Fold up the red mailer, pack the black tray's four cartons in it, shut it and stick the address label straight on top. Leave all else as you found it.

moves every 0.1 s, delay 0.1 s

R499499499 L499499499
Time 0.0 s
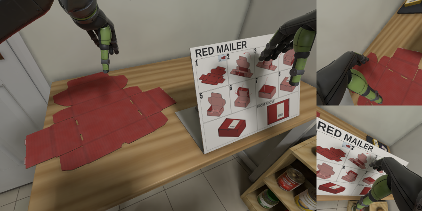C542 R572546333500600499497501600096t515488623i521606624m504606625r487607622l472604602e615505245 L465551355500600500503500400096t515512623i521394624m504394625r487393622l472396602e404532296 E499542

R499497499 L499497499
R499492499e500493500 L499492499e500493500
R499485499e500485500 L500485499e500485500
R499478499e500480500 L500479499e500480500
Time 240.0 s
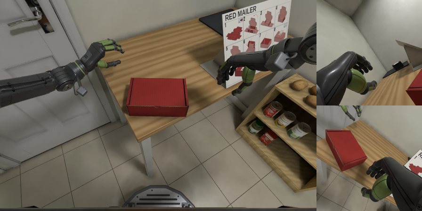C554 R554589330491599494446500584039t515520624i521574625m504574625r488575621l473576609e629548263 L460597377568547556464588470031t515476625i521430625m504430625r488429621l472428610e386564287 E500554

hold
hold
B502497499
B508490495
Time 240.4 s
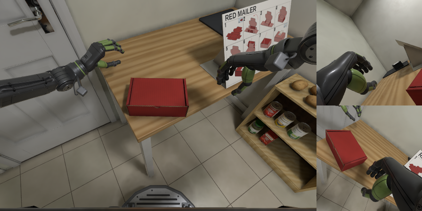C554 R554589331491599494446500584039t515520624i521574625m504574625r488575621l473576609e629548263 L460598378568547556464588470031t515476625i521430625m504430625r488429621l472428610e386564287 E500554

R501500500 L501499500 B517479491
B525469486
B531460482
B535455480
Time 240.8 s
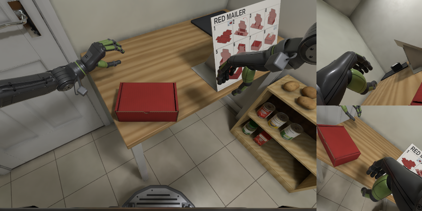C554 R555589331491599495446500584039t515520624i521574625m504574625r488575621l473576609e628548263 L461598378568547556464588470031t515476625i521430625m504430625r488429621l472428610e385564285 E500554

B537453479
B536454479
B533458481
B529464484
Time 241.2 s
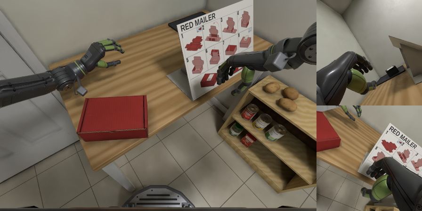C555 R554590330491599494446500584039t515520624i521574625m504574625r488575621l473576609e626548262 L460598377568547556464588470031t515476625i521430625m504430625r488429621l472428610e383564284 E500554

B522472487
L497498498 B514482492
B506493497
B506497498
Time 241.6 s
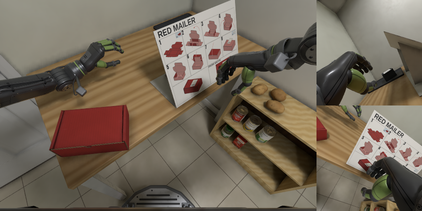C555 R553590330491599494446500584039t515520624i521574625m504574625r488575621l473576609e627548262 L459598377568547556463588470031t515476625i521430625m504430625r488429621l472428610e384564285 E500554

B513494495
B524488492
B534483488
B542478486
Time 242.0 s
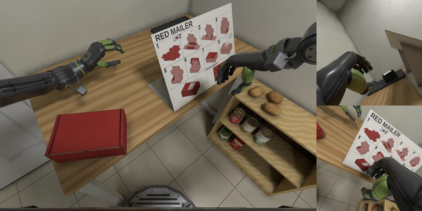C554 R554589331492600495446500584039t515520624i521574625m504574625r488575621l473576609e630548264 L461597379568546556464589471031t515476625i521430625m504430625r488429621l472428610e387564287 E500554

B548475483
B552473482
B554472481
B554472481
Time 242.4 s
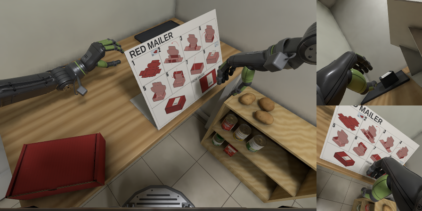C554 R554589331491599494446500584039t515520624i521574625m504574625r488575621l473576609e628548262 L460598378568547556464588470031t515476625i521430625m504430625r488429621l472428610e385564283 E500554

B553472481
B550474482
B546476484
B539480487
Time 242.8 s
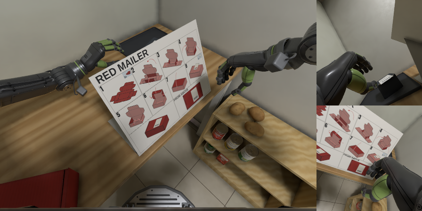C555 R554589330491599494446500584039t515520624i521574625m504574625r488575621l473576609e627548261 L460598377568547556464588470031t515476625i521430625m504430625r488429621l472428610e384564283 E500554

B531484490
B522489492
B512494495
hold
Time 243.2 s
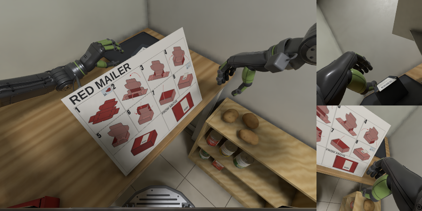C555 R554589330491599494446500584039t515520624i521574625m504574625r488575621l473576609e628548261 L460598377568547556464588470031t515476625i521430625m504430625r488429621l472428610e385564284 E500554

hold
hold
hold
hold
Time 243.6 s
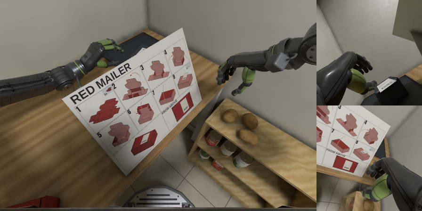C554 R554589330491599495446500584039t515520624i521574625m504574625r488575621l473576609e630548264 L460597378568547556464588470031t515476625i521430625m504430625r488429621l472428610e386564287 E500554

hold
hold
hold
hold
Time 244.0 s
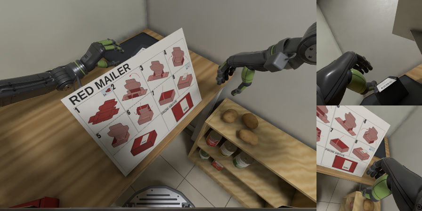C554 R554589330491599494446500584039t515520624i521574625m504574625r488575621l473576609e629548263 L460598378568547556464588470031t515476625i521430625m504430625r488429621l472428610e386564287 E500554

hold
L503510500
L507521501
L509524501
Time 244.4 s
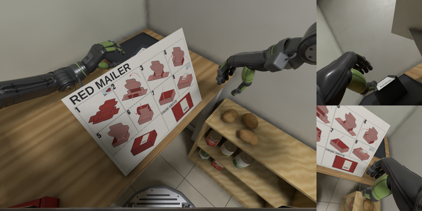C554 R554589331491599494446500584039t515520624i521574625m504574625r488575621l473576609e629548264 L461601378568547556464588470031t515476625i521430625m504430625r488429621l472428610e387565288 E500554

L510521501
L511519500
L510517500
L506510500
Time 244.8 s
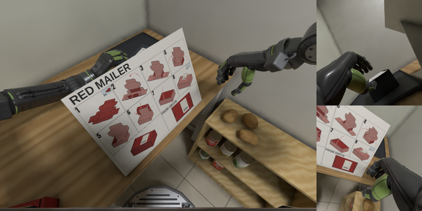C554 R554589331491599494446500584039t515520624i521574625m504574625r488575621l473576609e629548263 L466611378568547556464588470031t515476625i521430625m504430625r488429621l472428610e392571290 E500554

hold
hold
hold
hold
L507501507t500499500i500501500r500501500
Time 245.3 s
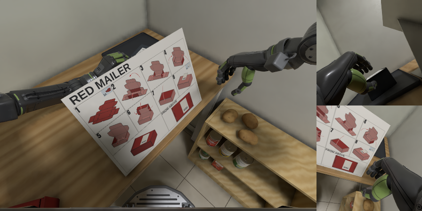C554 R554589330491599494446500584039t515520624i521574625m504574625r488575621l473576609e629548263 L467612379568547556464588470031t515476625i521430625m504430625r488429621l472428610e393573291 E500554

L515503515r500502500l500502500
L517502516t500494499i500503500m500501500
L514500514t500495500i500505500m500504500r500504500l500504500
L512499512t500495500i500505500m500504500r500505500l500506500
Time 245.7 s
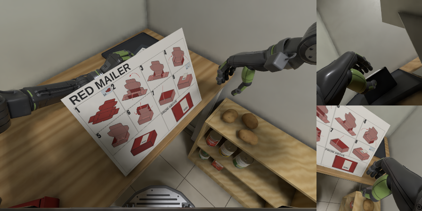C554 R554589331491599494446500584039t515520624i521574625m504574625r488575621l473576609e629548263 L472614385568547556464588470026t515473624i521432625m504431625r488431621l472429610e399575295 E500554

L510498510t500497500i500505500m500504500r500505500
L506498506t500496500i500505500m500504500r500505500l500506500
Lt500496500i500505500m500504500r500505500l500506500
Lt500496500i500506500m500505500r500505500l501507500
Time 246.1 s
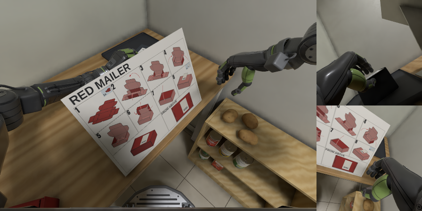C554 R554589330491599494446500584039t515520624i521574625m504574625r488575621l473576609e629548263 L476614389568547556463588470015t515468624i521439626m504436625r488438622l472437610e404576299 E500554

Lt500496500i500506500m500505500r500505500l501507499
Lt500496500i500506500m500505500r500505500l500507499
Lt500496500i500506500m500505500r500505500
Lt499496500m500505500r500505500
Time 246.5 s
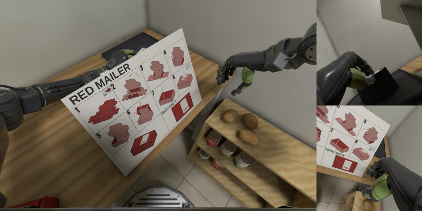C554 R554589330491599494446500584039t515520624i521574625m504574625r488575621l473576609e629548263 L476614389568547556464588470004t516464624i521446626m504443625r487444622l472446609e404576299 E500554

L499499498t499495500i500502499m500505500r500504500
L498498495t500497499i500503499m500502500r500504500l500501500e497496500
L496496492t501494498i500506498m500500499r500505500l500504500
L494492489t502489496i499508497m500501498
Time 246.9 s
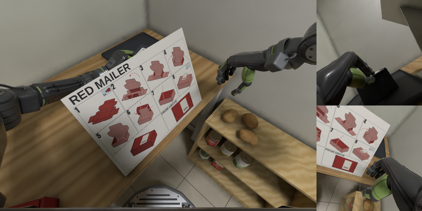C554 R554589330491599494446500584039t515520624i521574625m504574625r488575621l473576609e629548263 L476613388568547556464588471001t514463625i521448626m504447625r487450622l472448609e404575299 E500554

L493487487t503486495i499508497r500503499
L495481490i500504498r501504498
L496476493i500504499m500503500
L497472493m500504499
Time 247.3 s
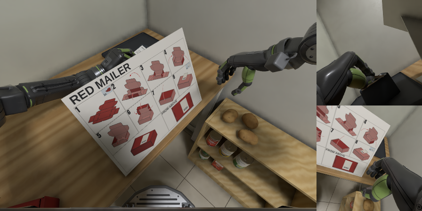C554 R554589330491599494446500584039t515520624i521574625m504574625r488575621l473576609e629548263 L474607384568547556464588470000t514461624i521452625m504446624r488453621l472451609e398572296 E500554

L496470491
L490470489
L483472488i499507498m500502499
L477477487e482482485
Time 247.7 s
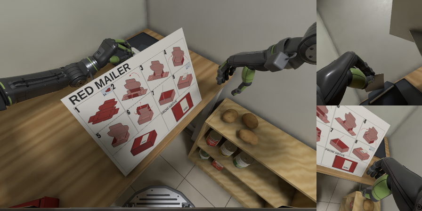C554 R554589330491599494446500584039t515520624i521574625m504574625r488575621l473576609e629548263 L470594380568547556464588470000t515460624i521450626m504447625r488454621l472451609e391566291 E500554

L475482488e483483484
L484490492
L495497497
hold
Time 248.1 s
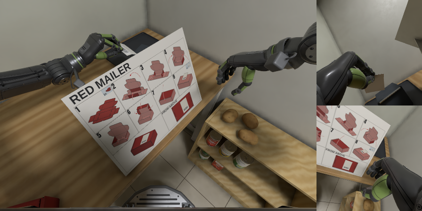C554 R554589331491599494446500584039t515520624i521574625m504574625r488575621l473576609e629548264 L462588376568547556464588470000t515460624i521451625m504447625r488454621l472451609e384560285 E500554

hold
hold
hold
L500499498
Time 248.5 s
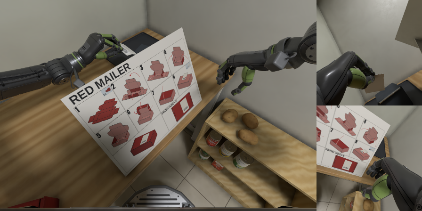C554 R554589331491599494446500584039t515520624i521574625m504574625r488575621l473576609e629548264 L463588377568547556464588470000t515460624i521451625m504447625r488454621l472451609e384560285 E500554

L500499498
hold
Lt503489496m500503498
hold
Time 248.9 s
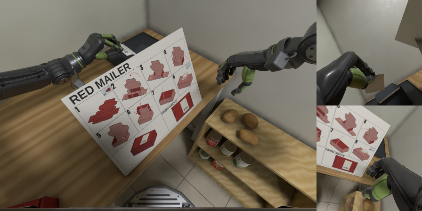C554 R554589331491599494446500584039t515520624i521574625m504574625r488575621l473576609e629548264 L463588376568547556464588470000t515460624i521451625m504447625r488454621l472451609e384560285 E500554

hold
B498500503
B492501511
B483502523
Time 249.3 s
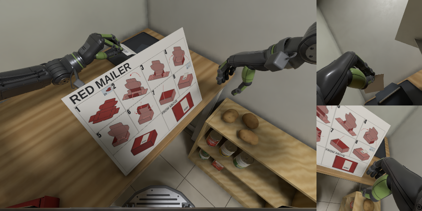C555 R554589330491599494446500584039t515520624i521574625m504574625r488575621l473576609e629548263 L463589376568547556464588470000t515461624i521451625m504447624r488454621l472451609e384560285 E500554

B473503535
L498496495 B464504545
B457505554
B452505563
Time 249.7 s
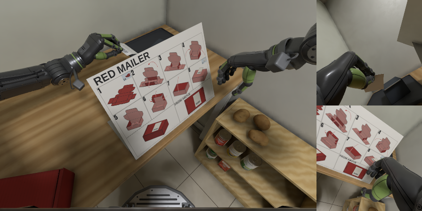C555 R554589330491599494446500584039t515520624i521574625m504574625r488575621l473576609e631548262 L463588375568547556464588470000t515461624i521451625m504447624r488454621l472451609e385560288 E500554

B448504569
B444504573
B442505575
B442505576
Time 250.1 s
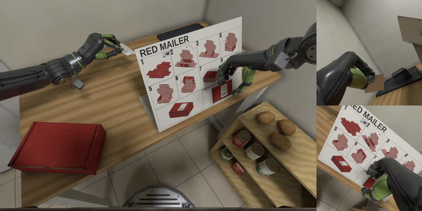C555 R554589330491599494446500584039t515520624i521574625m504574625r488575621l473576609e631548262 L463588376568547556464588470000t515461624i521451625m504447624r488454621l472451609e386560291 E500554

B443504575
B446504571
B450504565
B456504558
